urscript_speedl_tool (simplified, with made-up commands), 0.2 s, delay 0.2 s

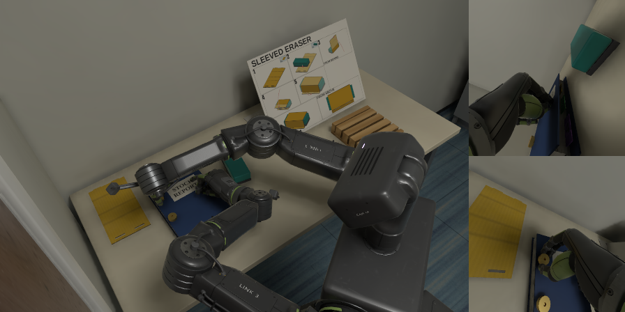R -285 902 718, 0 100 0, -20 1 98, 18, tips 15 30 124, 24 63 125, 6 63 124, -10 41 59, -21 40 53. L -151 908 740, -69 70 19, 31 52 -80, 0, tips 12 -46 122, 21 -51 126, 4 -51 127, -12 -47 122, -28 -85 109. Base. Camera 1748, -5 72 69, 100 7 0

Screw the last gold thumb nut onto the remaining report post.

right: speedl(in_tool([-0.003, 0.003, 0.003, 0.02, 0.03, -2.00]), a=5)
right: rq_move(181)
right: set_thumb([-0.001, -0.010, 0.001])
right: set_index([0.001, 0.010, 0.001])
right: set_middle([0.000, 0.011, 0.001])
right: set_ring([0.000, 0.000, 0.000])
right: set_little([0.000, 0.000, 0.000])
left: speedl(in_tool([0.002, -0.001, -0.001, 0.00, 0.00, 0.00]), a=5)
left: rq_move(254)
left: set_thumb([0.000, 0.000, 0.000])
left: set_index([0.000, 0.000, 0.000])
left: set_middle([0.000, 0.000, 0.000])
left: set_ring([0.000, 0.000, 0.000])
left: set_little([0.000, 0.000, 0.000])
set_base([0.000, 0.000, 0.00])
